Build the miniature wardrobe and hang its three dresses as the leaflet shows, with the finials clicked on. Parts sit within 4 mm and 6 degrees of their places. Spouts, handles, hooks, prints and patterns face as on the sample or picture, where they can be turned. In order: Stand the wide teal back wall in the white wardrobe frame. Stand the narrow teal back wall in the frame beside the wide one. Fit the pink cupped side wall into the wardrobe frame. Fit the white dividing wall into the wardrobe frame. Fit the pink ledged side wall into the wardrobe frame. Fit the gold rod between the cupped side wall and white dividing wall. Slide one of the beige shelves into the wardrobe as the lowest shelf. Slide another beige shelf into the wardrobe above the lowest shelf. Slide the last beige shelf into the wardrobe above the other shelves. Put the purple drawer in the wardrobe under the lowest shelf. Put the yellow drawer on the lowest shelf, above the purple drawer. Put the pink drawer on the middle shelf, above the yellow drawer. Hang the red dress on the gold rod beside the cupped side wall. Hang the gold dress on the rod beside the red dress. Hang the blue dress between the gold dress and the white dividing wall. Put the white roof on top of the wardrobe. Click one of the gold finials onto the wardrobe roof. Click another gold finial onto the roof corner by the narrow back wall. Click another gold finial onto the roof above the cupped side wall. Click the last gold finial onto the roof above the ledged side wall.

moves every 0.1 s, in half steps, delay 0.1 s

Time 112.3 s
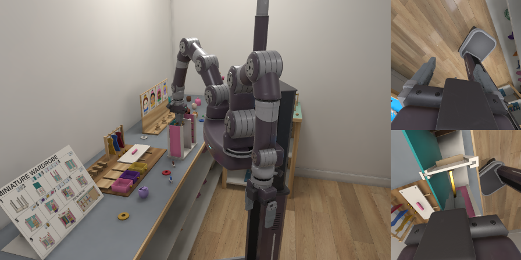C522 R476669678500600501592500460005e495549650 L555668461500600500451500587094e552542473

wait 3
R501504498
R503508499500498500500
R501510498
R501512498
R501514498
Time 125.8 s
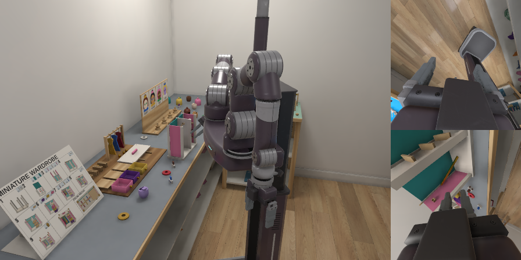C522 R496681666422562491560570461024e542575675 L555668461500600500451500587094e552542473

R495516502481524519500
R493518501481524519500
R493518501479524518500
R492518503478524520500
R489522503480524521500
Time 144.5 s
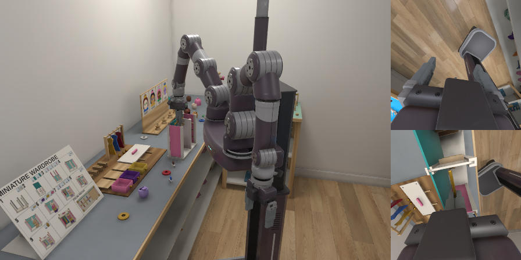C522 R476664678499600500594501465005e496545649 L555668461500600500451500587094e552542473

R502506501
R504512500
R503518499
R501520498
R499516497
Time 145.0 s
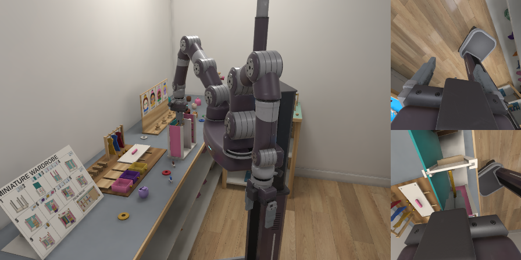C522 R477667678499600500594501465005e495547651 L555668461500600500451500587094e552542473

R499512497
R501510498
R500506500
hold
hold
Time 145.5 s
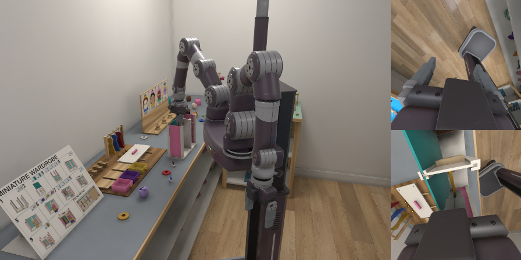C522 R477671678499600500594501465005e494549652 L555668461500600500451500587094e552542473

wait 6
R501504498
R501508498
R500508500
R500508500
R501510498
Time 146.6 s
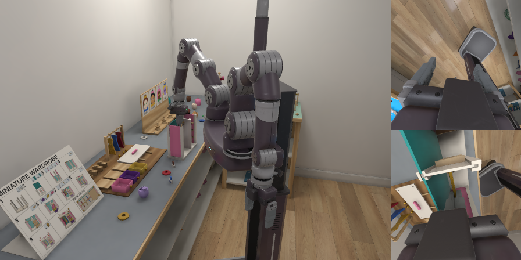C522 R477672678499600500594501465005e494550653 L555668461500600500451500587094e552542473

R501510498
hold
hold
R501506498
hold
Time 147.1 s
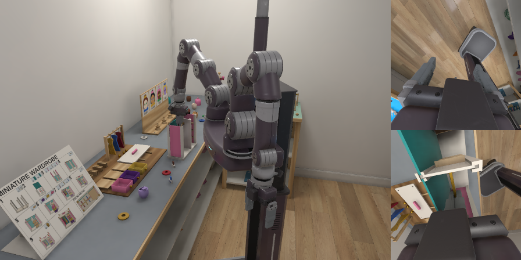C522 R477673678499600499594501465005e494551654 L555668461500600500451500587094e552542473

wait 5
R498502499
hold
R498504499
R498506499
hold
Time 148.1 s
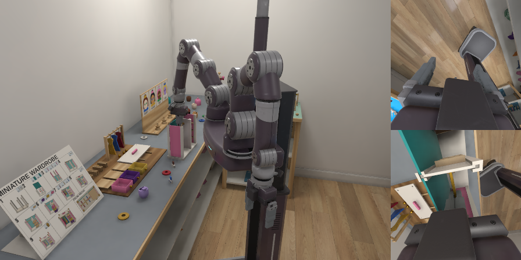C522 R477673678499600499594501466005e494551653 L555668461500600500451500587094e552542473

hold
hold
hold
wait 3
R499500497
R501498498
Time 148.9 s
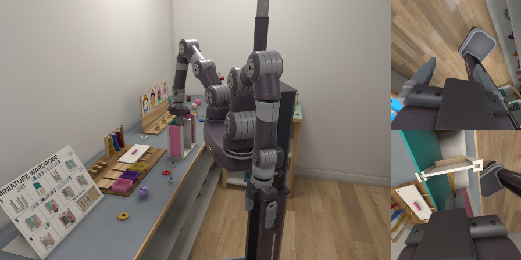C522 R476673678499600501594501465005e493551653 L555668461500600500451500587094e552542473

R500494500
R500492500
R501492498
R501494498
hold
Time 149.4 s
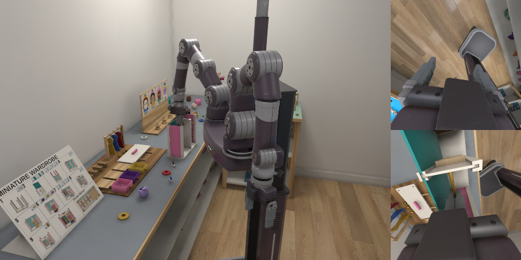C522 R476672678499600500594501465005e494550653 L555668461500600500451500587094e552542473

hold
hold
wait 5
R499502497
R499504497
R500506500
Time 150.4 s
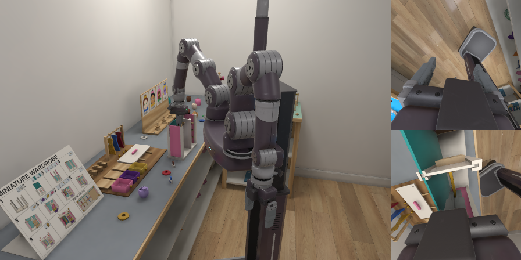C522 R476672678499600500594501465005e494550653 L555668461500600500451500587094e552542473

R500506500
R501506498
hold
R499504497
hold
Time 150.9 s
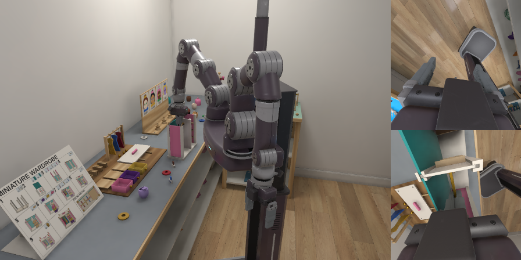C522 R476673678499600501594501465005e493551653 L555668461500600500451500587094e552542473

hold
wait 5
R501504498497500501515
hold
hold
R498500499
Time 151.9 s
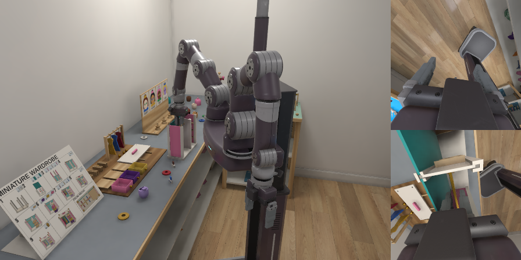C522 R477674678499600501594501465020e493552653 L555668461500600500451500587094e552542473

hold
hold
R501484498
R501468498
R501448498
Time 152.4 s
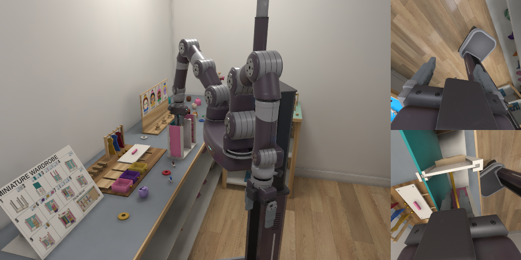C522 R476671678499600500594501465020e493551653 L555668461500600500451500587094e552542473

R499434497500498500500
R495438488500496500500
R486450479501492498500
R474464464501484498500
R460478447501476498540
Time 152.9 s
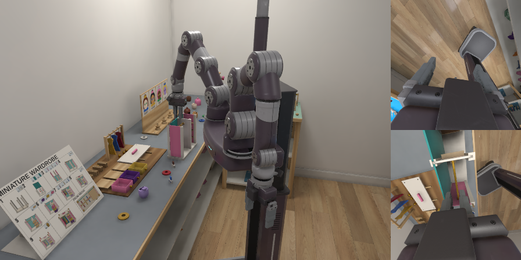C522 R474656675499600501595501470020e497541644 L555668461500600500451500587094e552542473

R447484432501470498540
R442486420501466498540
R437492418502464501521
R435500417502464501500
R434510418500464500500
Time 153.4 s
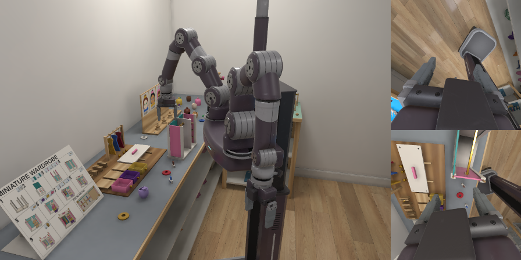C522 R459653655500600503600500500081e491536631 L555668461500600500451500587094e552542473

R436520419499462502500
R435528421501462503500
R432534422501462503500
R434540423501462503500
R434542423501462503500
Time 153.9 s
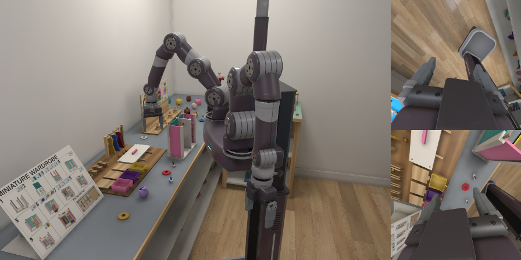C522 R442660633498600505594500535081e478541620 L555668461500600500451500587094e552542473

R434546423501464503500
R435548426501464503500
R436550428501462503500
R436552428501462503500
R436554428501464503500
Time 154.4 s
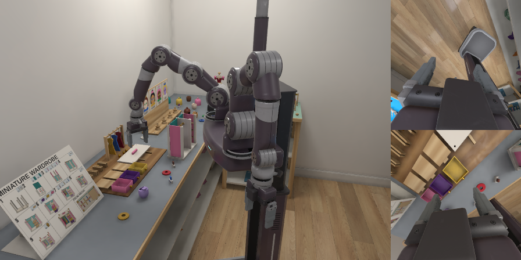C522 R424673612496600506576499565081e464553608 L555668461500600500451500587094e552542473

R434554432500464504500
R433556434500464504500
R434560436500464504500
R437562440500464504500
R439560444500466504500
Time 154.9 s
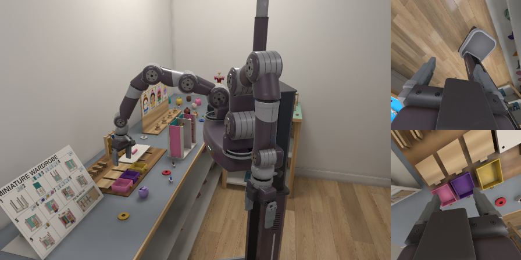C522 R406689594492600505549500587081e453572596 L555668461500600500451500587094e552542473

R447550454500472504500
R459540465500478504500
R474528477500484504500
R483518485501490503500
R490510493499494502500
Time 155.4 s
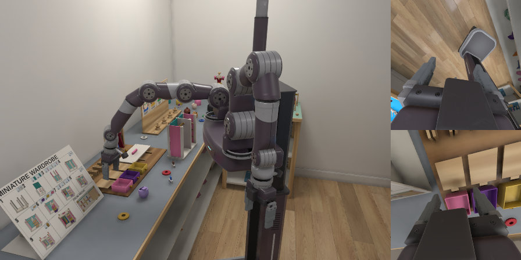C522 R395700584489599504529500596081e449591589 L555668461500600500451500587094e552542473

R495506497499496502500
hold
hold
R502498501
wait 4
R503498504
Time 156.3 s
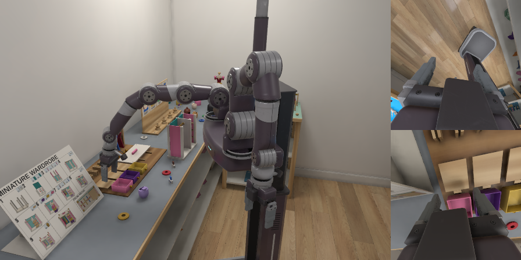C522 R394701583489599503527500596081e449594589 L555668461500600500451500587094e552542473

hold
R504498502
hold
hold
R504510502
R505522503
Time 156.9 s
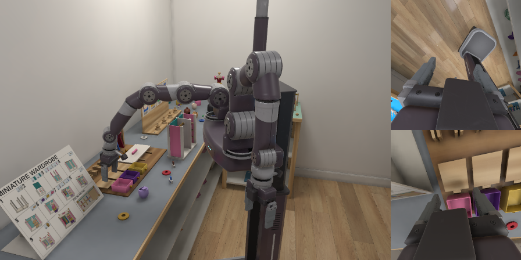C522 R394701583488599503527500596081e449594589 L555668461500600500451500587094e552542473

R505532503
R504534502
R504536500
R504532502
R502524501
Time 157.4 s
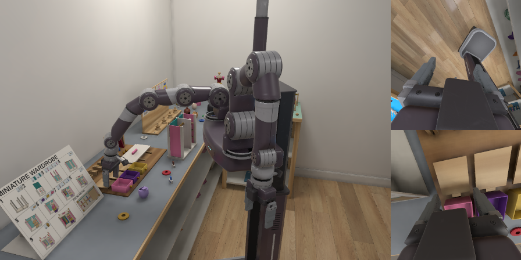C522 R395710583489599503527500596081e449601589 L555668461500600500451500587094e552542473

R502516501
R502510501
R500506500
hold
hold
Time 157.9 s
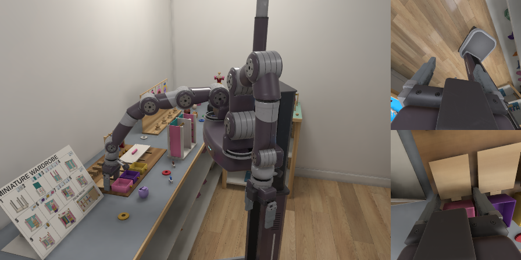C522 R395715583489599503527500596081e449606589 L555668461500600500451500587094e552542473

hold
R503498504500500500460
R501498503500500500460
R502498501500500500460
R502498501500500500490
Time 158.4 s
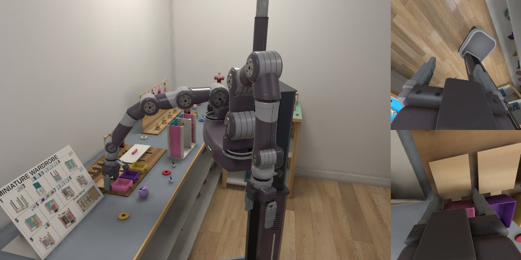C522 R395715583489599503527500596073e449607589 L555668461500600500451500587094e552542473

R502498501500500500490
R502498501500500500490
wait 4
R502484501
R504468502
R504452502
R506444505
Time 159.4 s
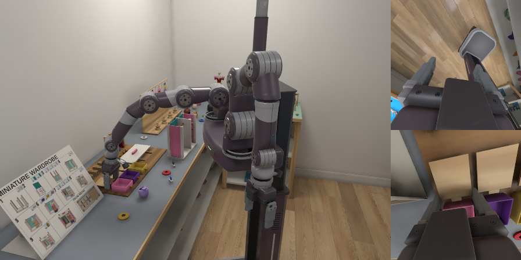C522 R395712583488599503527500596073e449603589 L555668461500600500451500587094e552542473

R519444519
R534448534
R549446548498502499500
R560440558
R564438563
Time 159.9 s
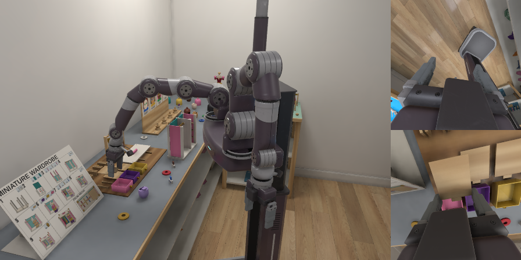C522 R401697590488599503528501596073e450583593 L555668461500600500451500587094e552542473

R566436564
R568438565
R568438565502502496500
R571440564
R571442562
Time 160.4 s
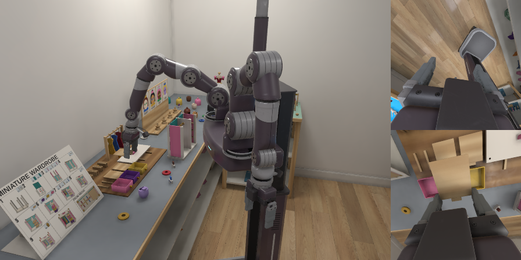C522 R419680607488599503528501596073e459561604 L555668461500600500451500587094e552542473

R574444561
R576448562
R581452560501502498500
R584454560
R585456558
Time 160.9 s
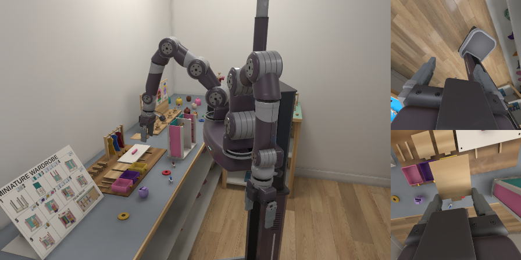C522 R439665624488599503529500596073e474544615 L555668461500600500451500587094e552542473

R586460556501502498500
R589464555e559460530
R591468554e563466526 Le500500500
R594470553501502498500e571472519
R597474553e574478514
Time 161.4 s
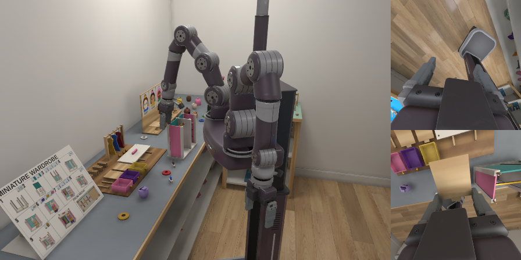C522 R462654639488599503530500595073e493532623 L555668461500600500451500587094e552542473

R598476551e571482510
R598480549501502498500
R598486549
R598490549
R598494551500502496500
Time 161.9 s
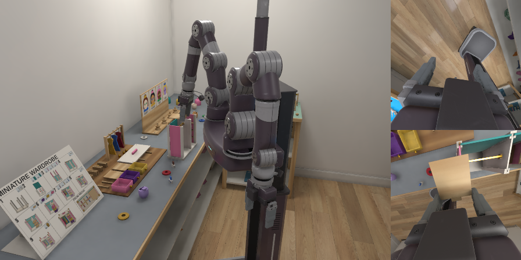C522 R488647653487599503531501595073e512527625 L555668461500600500451500587094e552542474

R597500553
R595512556502502496500
R588526560
R578544563501502498500
R563562560
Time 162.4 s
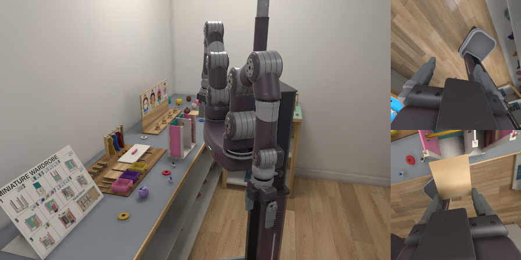C522 R514649667488599503532501595073e524530634 L555668461500600500451500587094e552542474

R542578558502502496500
R521590551
R504598545503502499500
R494600542
R489598539
